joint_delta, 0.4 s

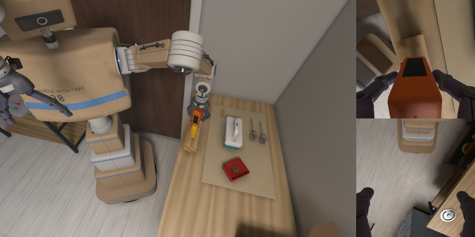R joints 155 -13 -107 72 -85 69 78, 284 -11 471, 0 0 -100, 0 100 0, 126, tips 0 -74 146, 0 74 147. L joints 125 22 109 129 44 8 -7, 143 537 161, -3 -1 -100, 63 78 -3, 49, tips 0 33 146, 0 -33 147. Torso joints 550. Base. Camera 649 299 838, -60 16 -78, 22 98 3

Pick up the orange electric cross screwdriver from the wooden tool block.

L503500498497502508502484t500491500i500508500 B500500500
